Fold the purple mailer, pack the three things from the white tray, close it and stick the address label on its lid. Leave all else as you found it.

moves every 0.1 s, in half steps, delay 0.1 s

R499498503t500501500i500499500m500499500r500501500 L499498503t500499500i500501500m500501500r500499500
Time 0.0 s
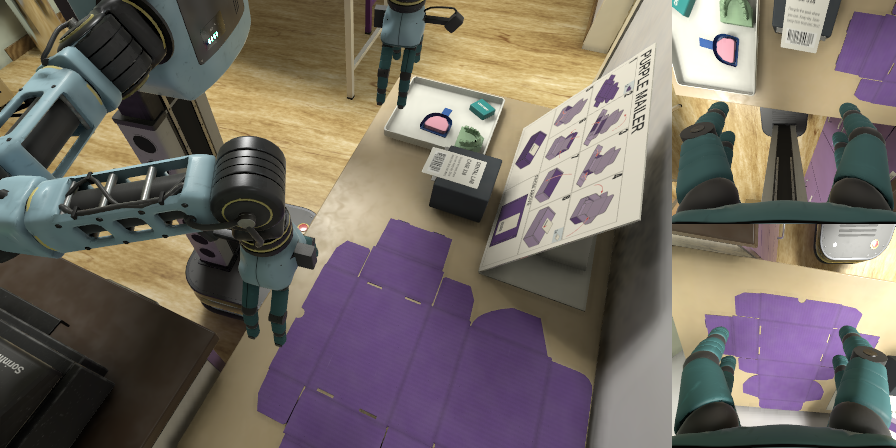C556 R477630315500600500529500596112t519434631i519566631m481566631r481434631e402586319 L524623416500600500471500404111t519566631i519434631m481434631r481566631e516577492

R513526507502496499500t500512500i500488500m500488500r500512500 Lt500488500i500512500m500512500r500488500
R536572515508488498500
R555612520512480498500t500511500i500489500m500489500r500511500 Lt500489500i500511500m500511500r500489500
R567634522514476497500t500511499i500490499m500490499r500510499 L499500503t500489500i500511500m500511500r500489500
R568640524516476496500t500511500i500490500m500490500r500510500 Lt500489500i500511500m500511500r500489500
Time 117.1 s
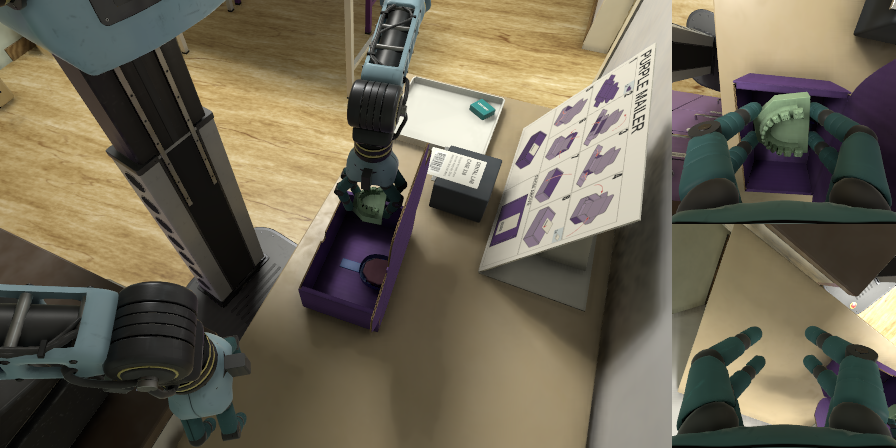C556 R459638282500600500485500599044t519470631i519530631m481530631r481470631e389554282 L509656368500600500595500467045t519531631i519469631m481465631r481533631e524583442

hold
hold
hold
L499498503500500500500
hold
L501516502
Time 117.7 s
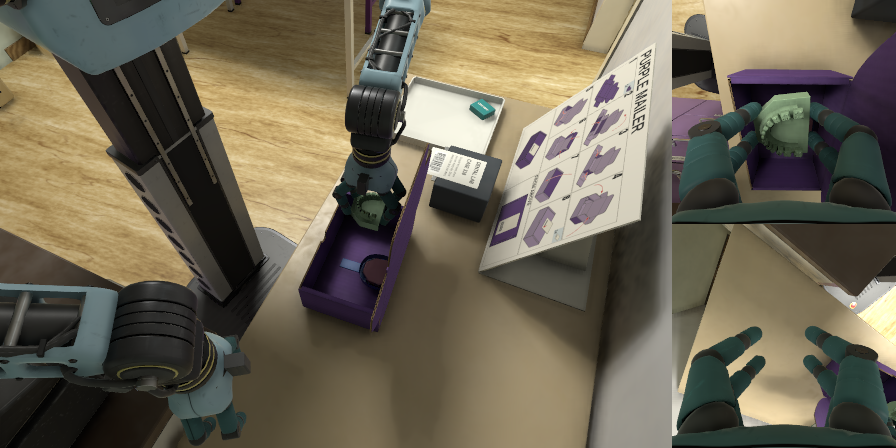C556 R459638282500600500485500599044t519470631i519530631m481530631r481470631e389554282 L509656368500600500593500464045t519531631i519469631m481465631r481533631e524583441

L507550501
L509576500
L509588500
L507586501499502498500
L503584501
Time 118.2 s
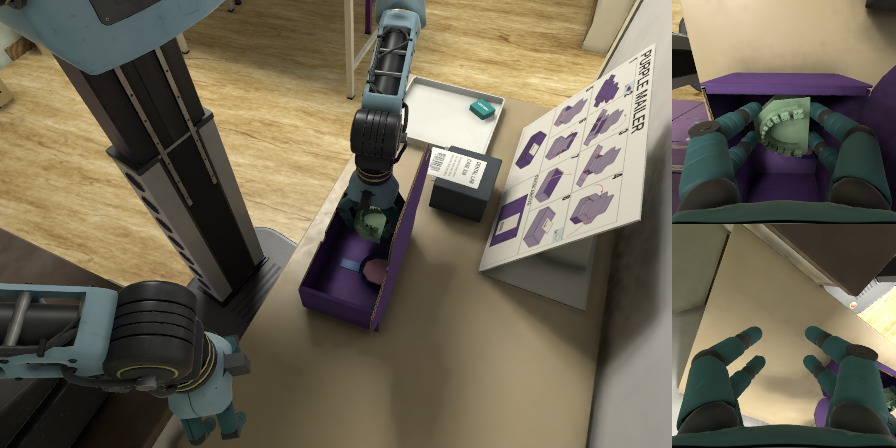C556 R459638282500600500485500599044t519470631i519530631m481530631r481470631e389554282 L510669367499600500593501464045t519531631i519469631m481465631r481533631e521587438

L502566503
L497540504
hold
hold
hold
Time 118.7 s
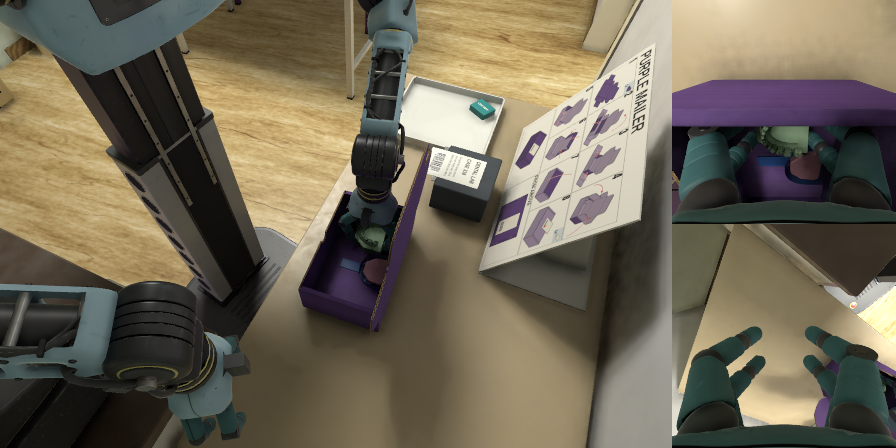C556 R459638282500600500485500599044t519470631i519530631m481530631r481470631e389554282 L511678367500600500593500464045t519531631i519469631m481465631r481533631e518590436

L499500503
Lt500491498i500514497m500516497r500484497
Lt500497499i500505499m500506499r500495499
Lt500501500i500499500m500499500r500501500
Lt500503500i500497500m500497500r500503500
Lt500505500i500495500m500495500r500505500
Lt500509500i500491500m500493500r500507500
Lt500507500i500493500m500496500r500505500
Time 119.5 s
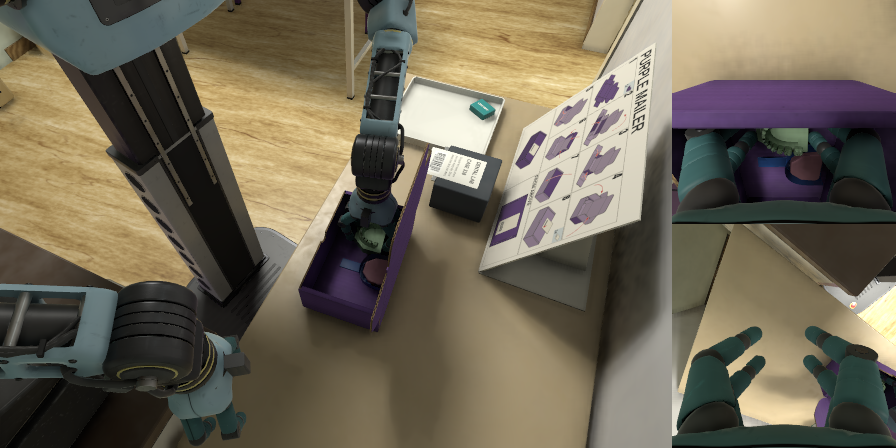C556 R459638282500600500485500599044t519470631i519530631m481530631r481470631e389554282 L511678367500600500593500464056t519537631i519464631m481460631r481538631e518590436

Lt500504500m500500501r500502500
Lm500502500
hold
L499492503
L497458504
L497416506500498500500
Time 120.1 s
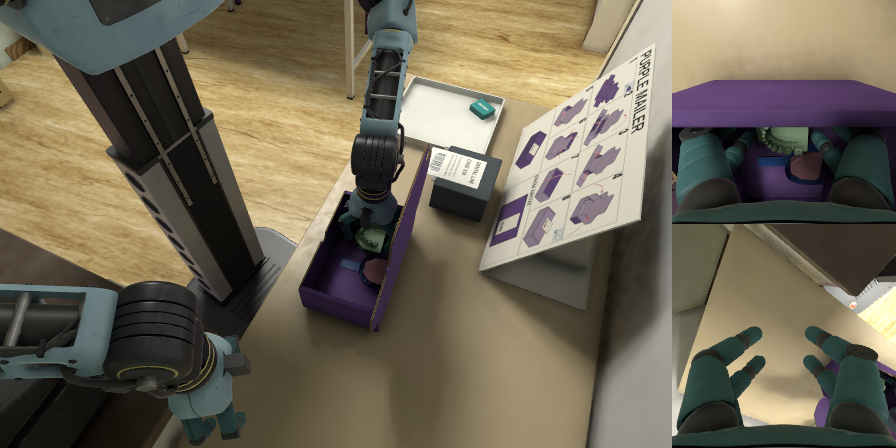C556 R459638282500600500485500599044t519470631i519530631m481530631r481470631e389554282 L511676367500600500593500464064t519541631i519460631m481460631r481541631e518589437

L496388521500494500500
L500382546500488500500
L511404590500478500500
L525432628501466502500
L546458653501458502500
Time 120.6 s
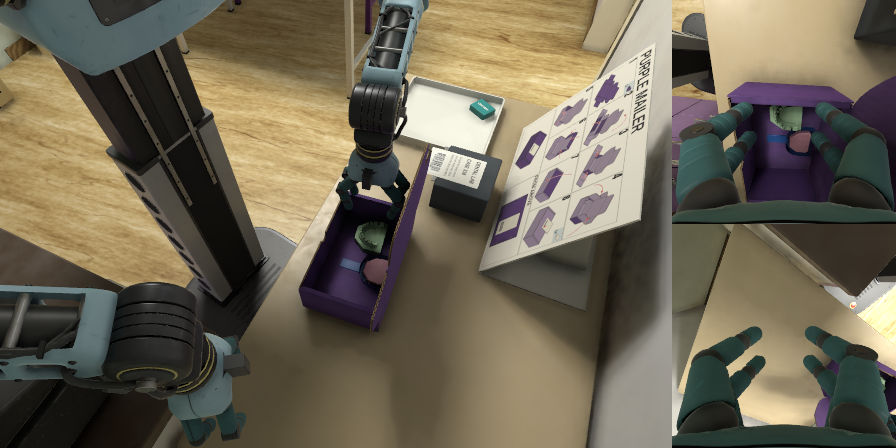C556 R459638282500600500485500599044t519470631i519530631m481530631r481470631e389554282 L512657378500600499596499474064t519541631i519460631m481460631r481541631e525582452

L563476659501454502500
L584488655503452501500
L598498647503452501500
L613504637502454499500
L620510630502454499500
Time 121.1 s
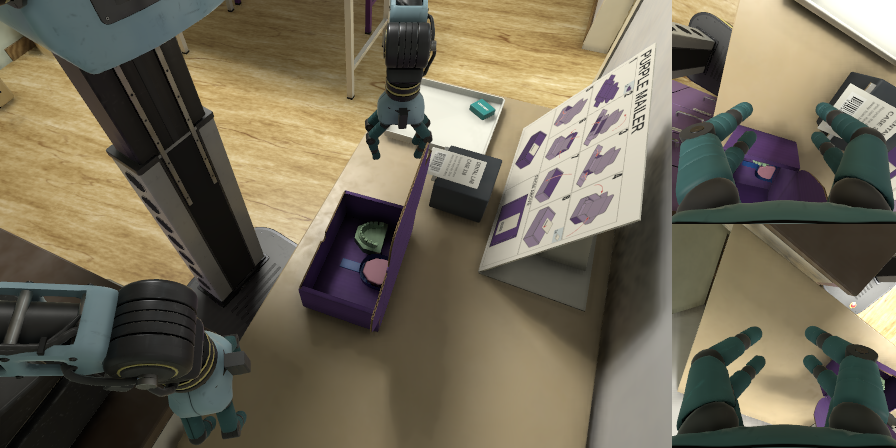C556 R460638282500600500485500599044t519470631i519530631m481530631r481470631e389554282 L528654408500600500600500506064t519541631i519460631m481460631r481541631e523568478

L626514624500456500500
L630516622500456500500
L632518619500458500500
L633518616501458497500
L633518616501458497500
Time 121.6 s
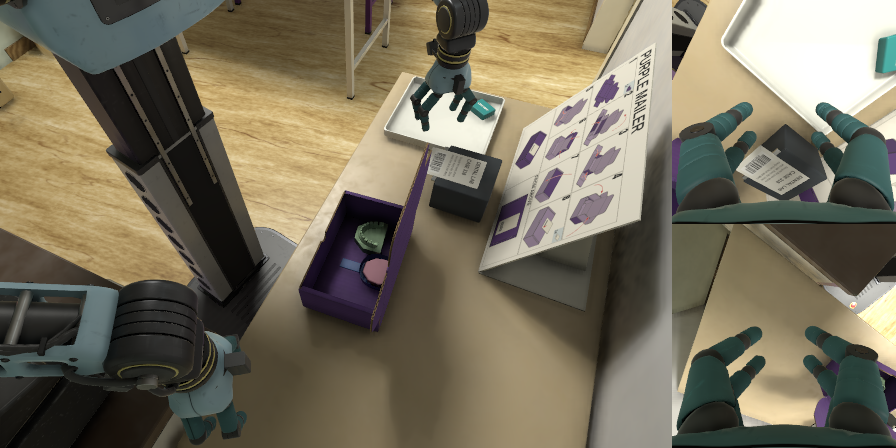C556 R460638282500600500485500599044t519470631i519530631m481530631r481470631e389554282 L555658432499600500593501536064t519541631i519460631m481460631r481541631e521560486

L630516618501456497500
L623514619501458497500e513508482
L611512612501460497500e515516473
L581506583501470497500
L547502552
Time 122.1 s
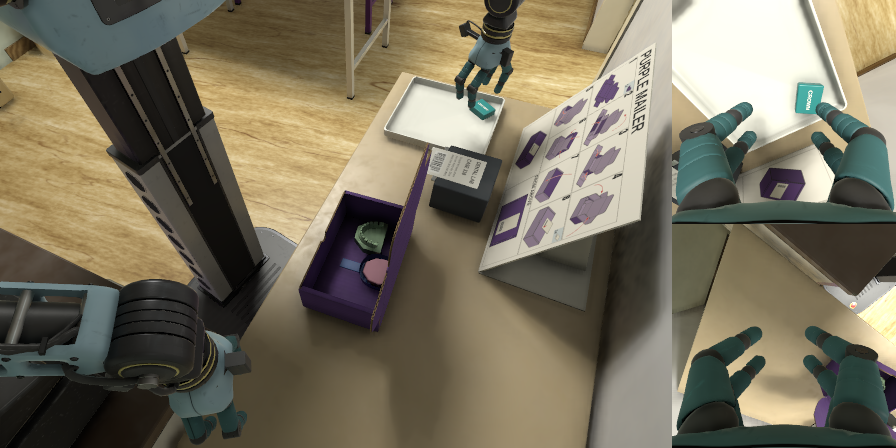C556 R460638282500600500485500599044t519470631i519530631m481530631r481470631e389554282 L579661455499600499580501560065t519541631i519460631m481460631r481541631e522562483

L520502523502492499500
hold
hold
hold
hold
L494530497502512499500t500494500i500506500m500505500r500495500
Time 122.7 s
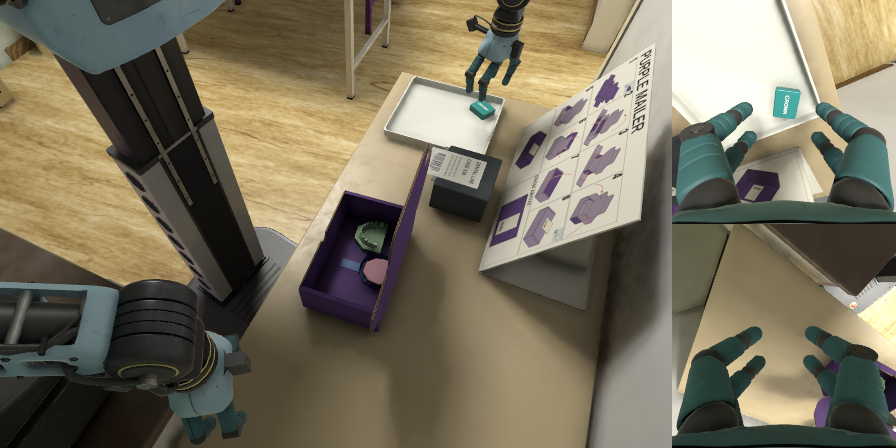C556 R460638282500600500485500599044t519470631i519530631m481530631r481470631e389554282 L581661458500600500578500563065t519541631i519460631m481460631r481541631e523563482

L492560493501524497500
L490576494501524497500m500505500r500495500
L493570495499518498500t500497500i500505500m500505500r500495500
L495548498t500494500i500510499m500510499r500490499
L496526500t500500501i500500501m500501500r500499500
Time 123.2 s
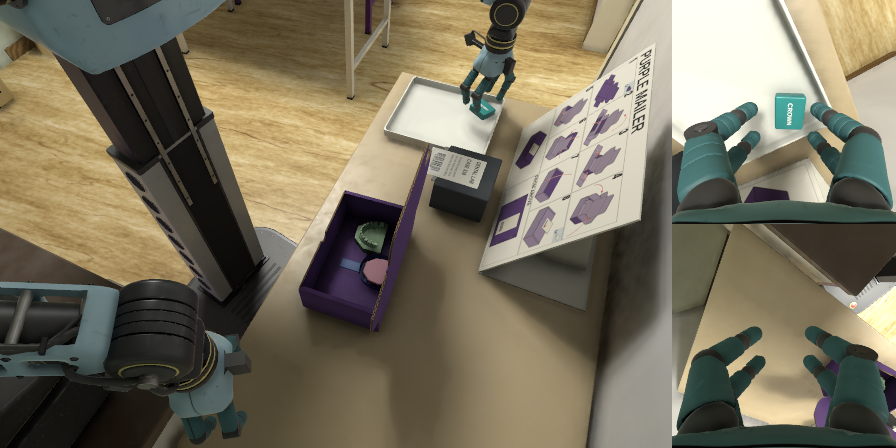C556 R460638282500600500485500599044t519470631i519530631m481530631r481470631e389554282 L581673457500600500585500553052t519534631i519466631m481466631r481535631e523571475

L491510496
L483502491
L478500489i500498500
L478500489
L484500493t499500499m500499500r500501500
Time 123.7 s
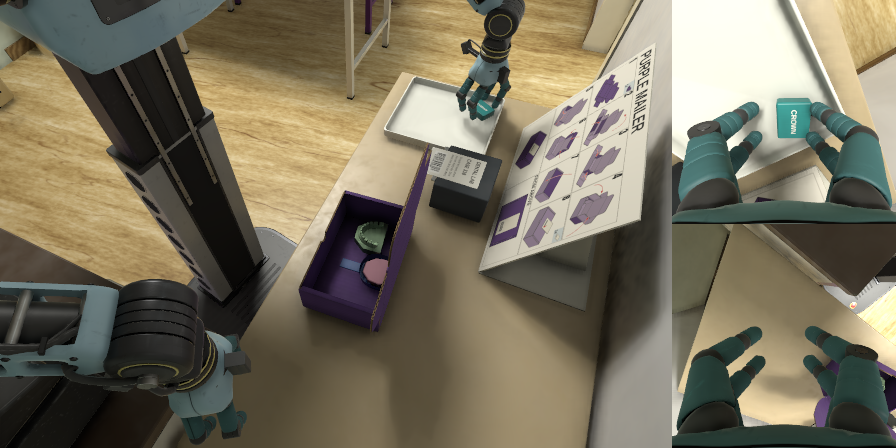C556 R460638282500600500485500599044t519470631i519530631m481530631r481470631e389554282 L578675455501600500585499552052t519535632i519466631m481466631r481534631e523571476

hold
L502500503
L511500508
L512502509
L507506505
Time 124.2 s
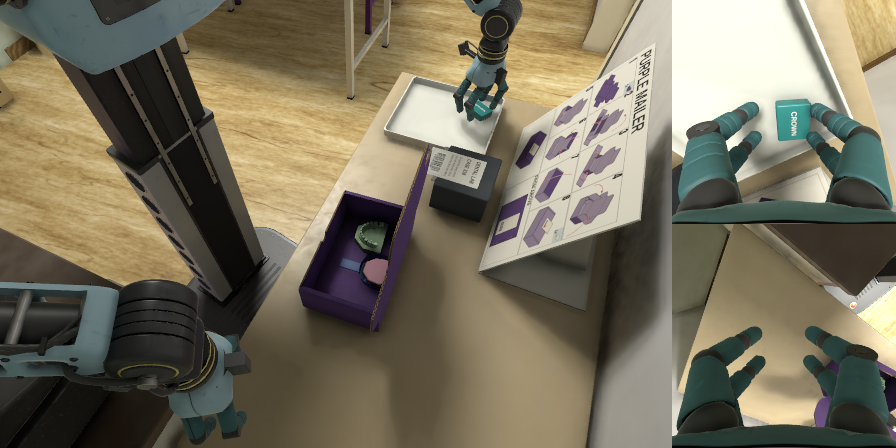C556 R460638282500600500485500599044t519470631i519530631m481530631r481470631e389554282 L578675455501600500585500552052t518535631i519466631m481466631r481535631e523571476

L502514503
L498520501t501500501r500500501
L496518500
Lr500499500
L498502501
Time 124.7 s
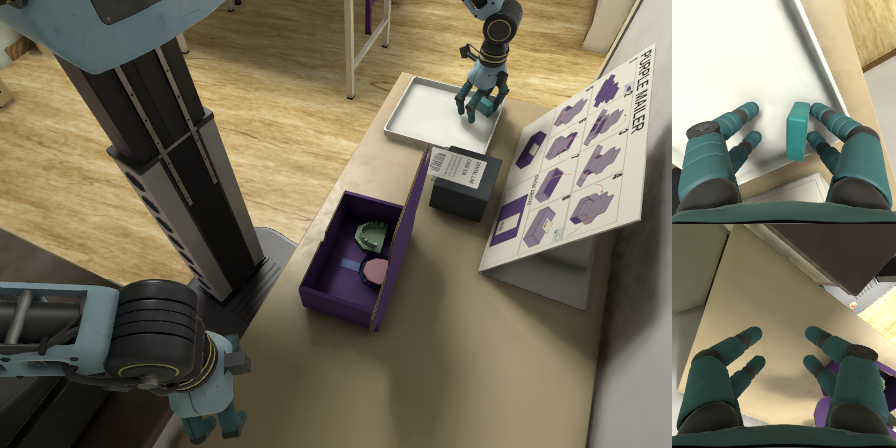C556 R460638282500600500485500599044t519470631i519530631m481530631r481470631e389554282 L579678456500600500585500552053t519535631i519466631m481466631r481535632e523574473

hold
hold
L500464500
L500432500
L498410501
